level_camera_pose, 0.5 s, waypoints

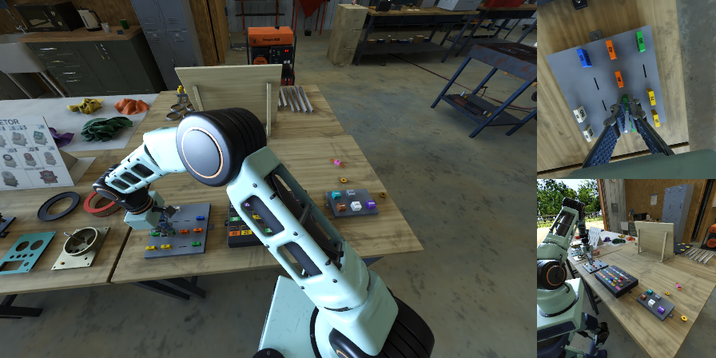R -356 612 264, 0 100 0, 10 0 -99, 7. Base. Camera 657, 0 77 64, 100 0 0
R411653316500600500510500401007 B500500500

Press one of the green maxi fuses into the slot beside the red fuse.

R423638318500600500510500401000
